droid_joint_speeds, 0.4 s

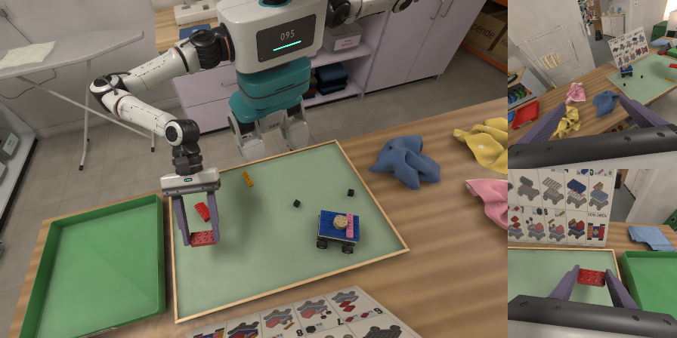R joints 79 82 -79 114 -129 64 60, 550 -458 118, 67 -22 -71, -32 -95 0, 62. L joints -11 81 82 121 -66 97 4, 334 368 409, 76 -34 -55, -48 -87 -13, 128. Torso joints 324. Base. Camera 815 -379 674, -57 18 -80, 41 91 -9

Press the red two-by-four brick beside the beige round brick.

[0.25, -0.21, -0.06, -0.07, 0.44, -0.18, -0.66, 0.59, 0.00, 0.00, 0.00, 0.00, 0.00, 0.00, 0.00, 0.00, -0.001, 0.000, 0.000, 0.000]
